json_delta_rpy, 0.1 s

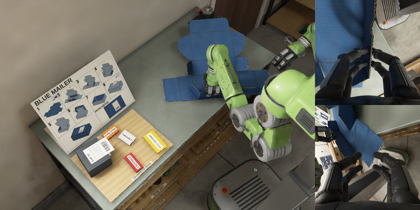R 399 -282 74, 3 77 -64, 2 -64 -77, 26, tips 18 -21 147, 18 21 146, -18 21 147, -18 -21 147. L 452 113 64, -9 4 -99, -91 41 10, 0, tips 18 9 145, 18 -4 145, -18 -5 145, -18 8 145. Base. Camera -193 823 1338, 47 -29 -83, -53 -85 0

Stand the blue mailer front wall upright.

{"left": {"position": {"x": -2.3, "y": -5.6, "z": -0.1}, "rotation": {"roll": -0.1, "pitch": 0.3, "yaw": 3.1}}}
